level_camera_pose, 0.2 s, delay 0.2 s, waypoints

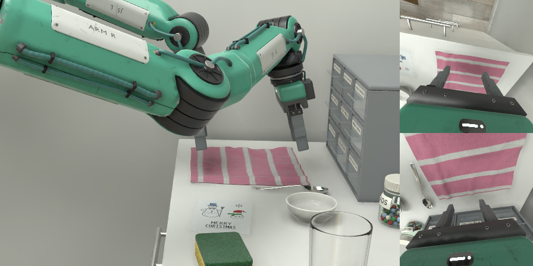R 205 376 1258, 25 97 -2, -1 2 100, 62. L 11 377 1263, 15 99 0, 1 0 100, 79. Camera 440, 1 28 96, 100 -2 0
R551594565525597498499502600062 L503594566515599500501500600079

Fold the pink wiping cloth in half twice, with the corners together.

R554593569527596498499502600062 L503593571514599500501500600079
